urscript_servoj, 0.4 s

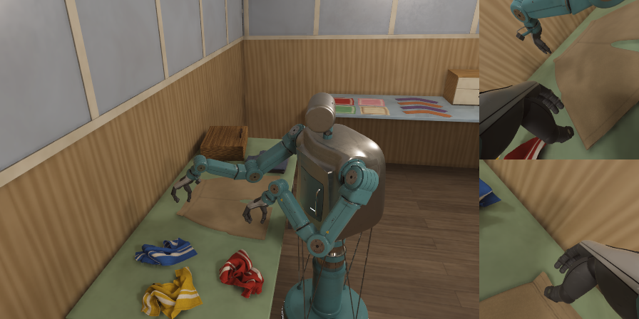R joints 52 15 -5 70 2 -79 20, 659 -358 96, -1 0 -100, 92 -39 -1, 40, tips 15 19 124, 21 74 125, 4 74 125. L joints 32 1 -53 121 8 -99 25, 377 -55 97, -1 0 -100, -81 59 1, 40, tips 15 -20 124, 21 -74 125, 4 -74 126. Torso joints 295. Base. Camera 847 1196 1040, -28 -86 -43, -95 32 -3
servoj([0.9090, 0.2698, -0.0823, 1.2195, 0.0436, -1.3867, 0.3546]) # right
rq_move(148) # right
set_thumb([0.015, 0.019, 0.124]) # right
set_index([0.021, 0.074, 0.125]) # right
set_middle([0.004, 0.074, 0.125]) # right
servoj([0.5641, 0.0215, -0.9207, 2.1049, 0.1465, -1.7290, 0.4290]) # left
rq_move(150) # left
set_thumb([0.015, -0.020, 0.124]) # left
set_index([0.021, -0.074, 0.125]) # left
set_middle([0.004, -0.074, 0.126]) # left
set_torso([0.295])
set_base([0.000, 0.000, 0.0000])

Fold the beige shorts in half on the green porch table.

servoj([0.9144, 0.2719, -0.0571, 1.3184, 0.0408, -1.4571, 0.3415]) # right
set_thumb([0.015, 0.020, 0.124]) # right
set_middle([0.004, 0.075, 0.125]) # right
servoj([0.5751, -0.0090, -0.9230, 2.1552, 0.1023, -1.7911, 0.4123]) # left
set_torso([0.254])
